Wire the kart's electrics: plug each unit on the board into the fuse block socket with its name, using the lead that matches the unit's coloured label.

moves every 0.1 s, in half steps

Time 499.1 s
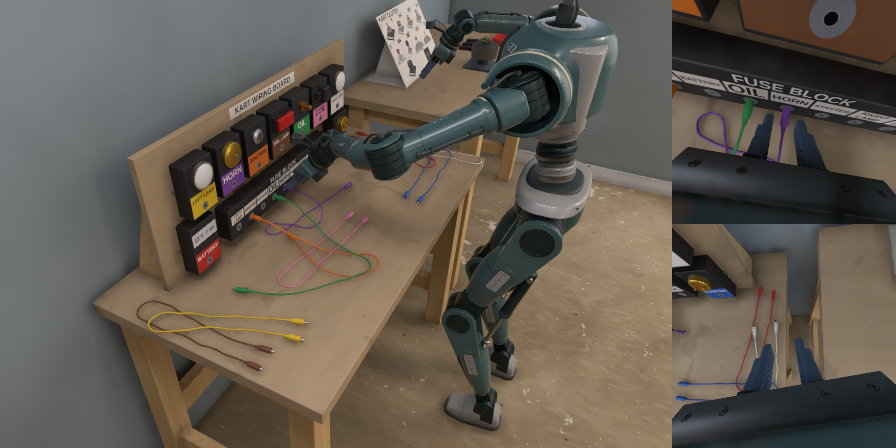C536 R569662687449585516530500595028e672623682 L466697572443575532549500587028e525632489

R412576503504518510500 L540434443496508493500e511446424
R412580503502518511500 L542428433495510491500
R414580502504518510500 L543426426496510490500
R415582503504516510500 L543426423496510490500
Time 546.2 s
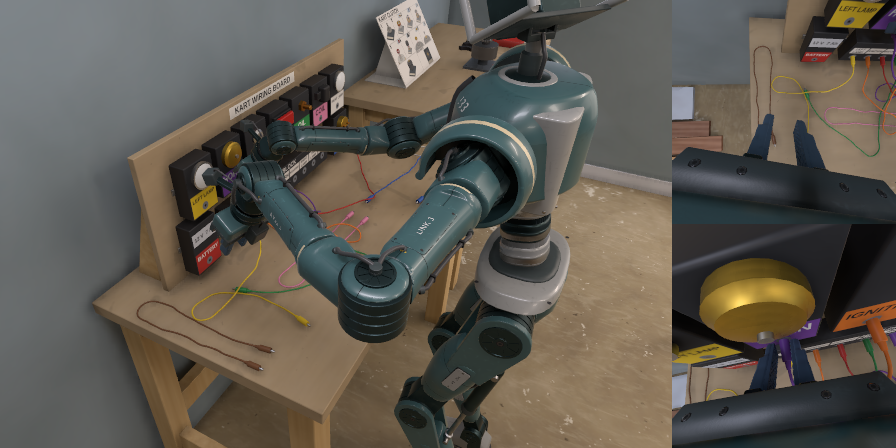C536 R435673527442575532548500588023e536643534 L448654443463586534568500574028e509610362

hold
R501500501
R506494500
R511488498
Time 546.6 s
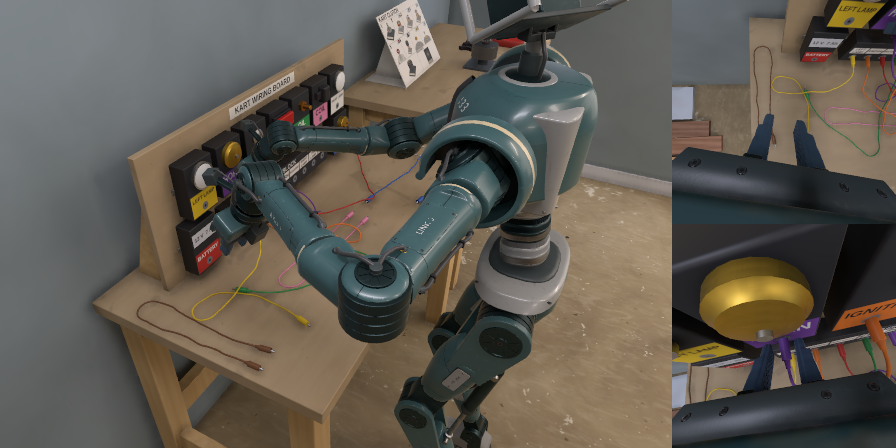C536 R435673527442575532548500588028e537644534 L448654444463586534568500574028e509610362

R523478501500502500500
R535472511500504500500
R546472534500506500500
R558478558501510501500
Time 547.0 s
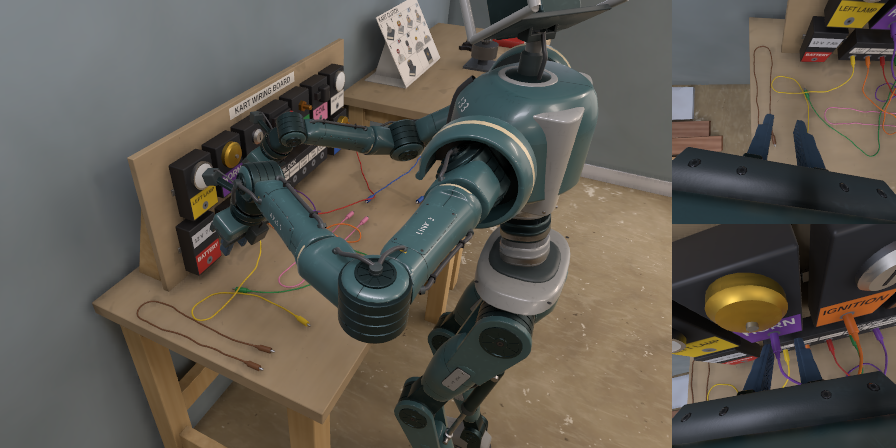C536 R442667530443575533550500587028e540648539 L448654443463586534568500574028e509610362

R565486584503512503500
R568496598501514504500e549540572
R568506607503516503500e556536574
R569514608503516503500e562534568
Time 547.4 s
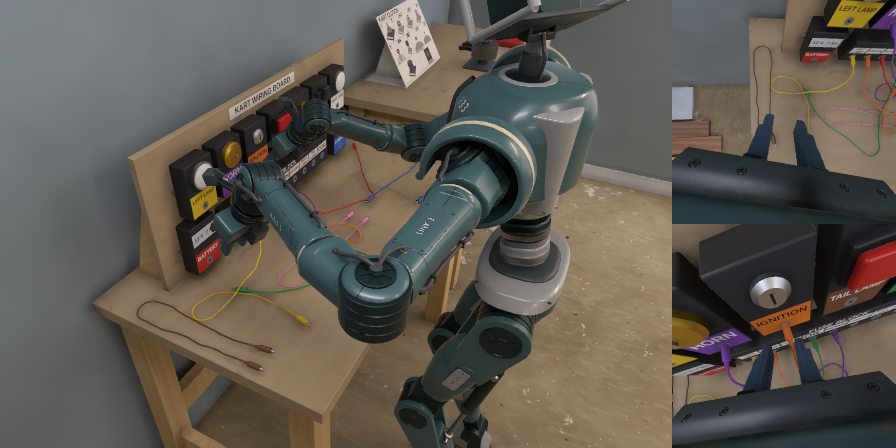C536 R456666548444573539558501582028e550656553 L448654444463586534568500574028e509610362

R569522605503516503500e567534563
R569528605503516503500
R568534604503516503500
R566534602503514503500
